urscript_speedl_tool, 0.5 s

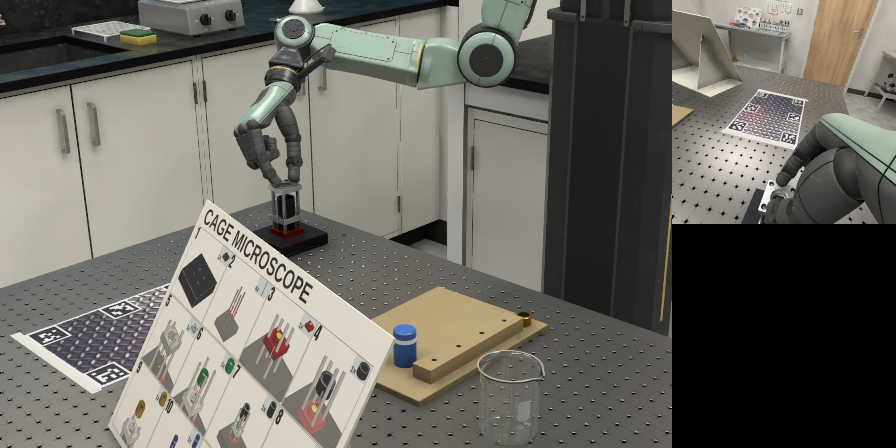R -108 533 1642, 27 90 -35, -79 0 -61, 8, tips 19 37 149, 21 74 151, 9 53 82, -13 50 72. Camera 660, -1 36 93, 100 3 0

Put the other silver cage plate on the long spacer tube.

speedl(in_tool([-0.005, 0.000, 0.009, 0.00, 0.00, 0.00]), a=5)
rq_move(255)
set_thumb([0.000, 0.000, 0.000])
set_index([0.000, 0.000, 0.000])
set_middle([0.000, 0.000, 0.000])
set_ring([0.000, 0.000, 0.000])
